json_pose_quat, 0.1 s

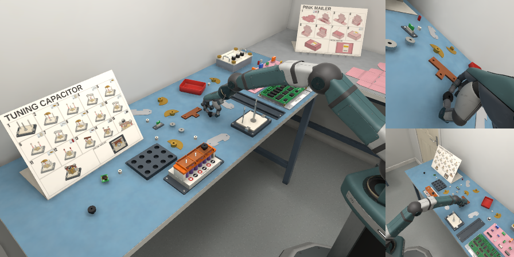R 404 -646 10, 0 1 -100, 45 -89 0, 10, tips 17 27 106, 18 62 108, 7 43 74. Base. Camera 858 413 797, -26 -75 -60, -95 31 3
{"arm": {"position": [0.404, -0.646, 0.010], "rotation": [0.002, -0.973, -0.229, -0.002], "gripper": 0.010, "thumb": [0.017, 0.027, 0.106], "index": [0.018, 0.062, 0.108], "middle": [0.007, 0.043, 0.074]}, "base": [0.000, 0.000, 0.000]}

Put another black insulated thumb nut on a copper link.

{"arm": {"position": [0.404, -0.646, 0.009], "rotation": [0.002, -0.973, -0.229, -0.001], "gripper": 0.000, "thumb": [0.018, 0.034, 0.103], "index": [0.020, 0.055, 0.104], "middle": [0.007, 0.043, 0.071]}}
